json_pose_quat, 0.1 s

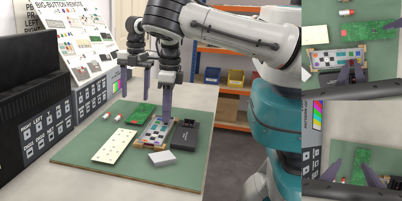R 536 -156 916, 0 1 -100, -100 4 0, 74. L 391 -39 895, 0 1 -100, 3 -100 -1, 16. Base. Camera 257 773 1267, 21 -91 -36, -97 -24 3
{"right": {"position": [0.536, -0.156, 0.916], "rotation": [0.002, -0.694, 0.720, 0.002], "gripper": 0.074}, "left": {"position": [0.391, -0.039, 0.895], "rotation": [0.003, -1.000, -0.017, 0.001], "gripper": 0.016}, "base": [0.000, 0.000, 0.000]}

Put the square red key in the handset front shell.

{"left": {"position": [0.391, -0.039, 0.886], "rotation": [0.003, -0.999, -0.042, 0.001], "gripper": 0.012}}
